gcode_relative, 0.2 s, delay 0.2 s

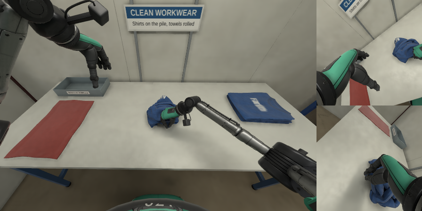R 470 -50 872, 0 0 -100, 22 98 0, 0, tips 12 35 125, 23 45 124, 6 50 126, -10 43 56, -22 42 51. L 442 191 1214, 0 0 -100, -100 0 0, 96, tips 15 12 123, 21 -106 124, 4 -106 125, -13 -107 122, -28 -104 102. Base. Head 0 43. Camera 99 0 1408, 71 0 -71, 0 -100 0

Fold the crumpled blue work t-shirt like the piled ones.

T1 G91 G1 X-2.2 Y-16.9 Z11.3 A-0.5 B0.3 C-1.7 S0.0
